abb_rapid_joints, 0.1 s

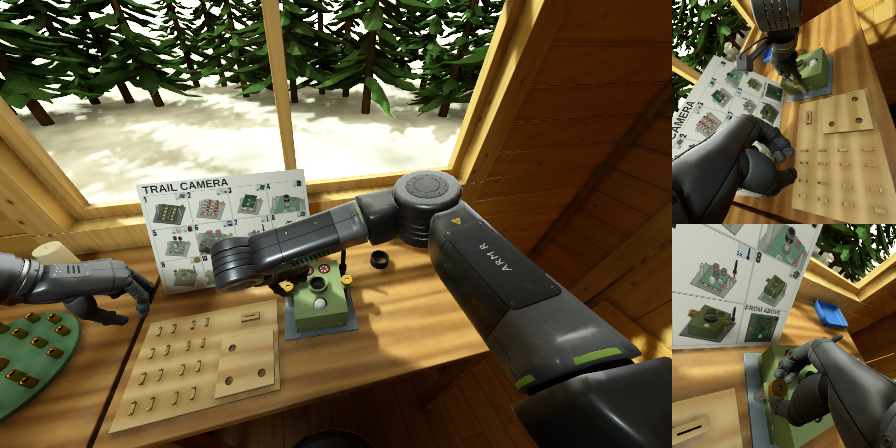R joints 94 3 -102 96 64 -104 134, 442 22 88, 0 0 -100, 75 -66 0, 24, tips 13 27 124, 25 65 126, 6 66 126, -10 43 56, -22 42 51. L joints 98 83 -91 119 109 -60 -27, 379 290 172, 0 0 -100, -51 86 0, 13, tips 15 -33 125, 24 -61 126, 7 -61 126, -10 -41 66, -22 -39 59. Torso joints 291. Base. Camera 97 -16 563, 74 -17 -65, -22 -98 1
T_ROB_R: MoveAbsJ [93.7,3.0,-101.8,96.5,63.7,-104.2,133.9], vmax, fine, tool0;
T_ROB_R: g_MoveTo 23.7;
T_ROB_R: Set_thumb [13.3,26.6,124.2];
T_ROB_R: Set_index [25.1,64.6,125.6];
T_ROB_R: Set_middle [5.6,66.1,125.7];
T_ROB_R: Set_ring [-10.4,42.8,55.7];
T_ROB_R: Set_little [-22.1,41.7,50.8];
T_ROB_L: MoveAbsJ [98.1,82.8,-91.1,118.8,108.6,-60.2,-27.3], vmax, fine, tool0;
T_ROB_L: g_MoveTo 12.9;
T_ROB_L: Set_thumb [15.0,-32.9,124.7];
T_ROB_L: Set_index [24.2,-60.8,125.7];
T_ROB_L: Set_middle [6.6,-60.7,125.7];
T_ROB_L: Set_ring [-10.0,-40.5,66.1];
T_ROB_L: Set_little [-21.7,-39.4,59.2];
Set_torso [291.4];
Set_base [0.0,0.0,0.0];

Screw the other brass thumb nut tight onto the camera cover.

T_ROB_R: MoveAbsJ [96.6,6.6,-102.4,101.9,62.6,-100.2,127.6], vmax, fine, tool0;
T_ROB_R: g_MoveTo 37.8;
T_ROB_R: Set_thumb [14.3,19.8,124.2];
T_ROB_R: Set_index [24.6,73.1,125.6];
T_ROB_R: Set_middle [5.6,73.7,125.8];
T_ROB_R: Set_ring [-10.4,41.9,59.7];
T_ROB_R: Set_little [-22.1,40.7,53.8];
T_ROB_L: MoveAbsJ [98.0,82.7,-91.1,118.9,108.4,-60.1,-27.2], vmax, fine, tool0;
T_ROB_L: g_MoveTo 12.2;
T_ROB_L: Set_thumb [15.1,-33.0,124.7];
T_ROB_L: Set_ring [-10.1,-40.6,65.6];
T_ROB_L: Set_little [-21.5,-39.4,59.2];
